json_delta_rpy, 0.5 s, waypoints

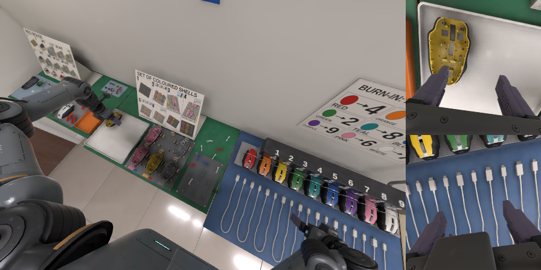R 296 -403 147, 34 0 -94, 0 -100 0, 94. L 362 705 70, 0 0 -100, -1 -100 0, 77. Base. Head 25 66. Camera 214 25 795, 37 17 -91, 42 -91 0

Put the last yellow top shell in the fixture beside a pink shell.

{"right": {"position": {"x": 0.0, "y": -0.5, "z": 0.1}}, "left": {"position": {"x": 22.1, "y": 48.4, "z": -6.9}, "rotation": {"roll": 0.4, "pitch": 0.0, "yaw": 0.0}}, "base": {"forward": -0.1, "left": 0.1, "turn_left": 0.0}, "head": {"pan": -0.1, "tilt": 0.0}}
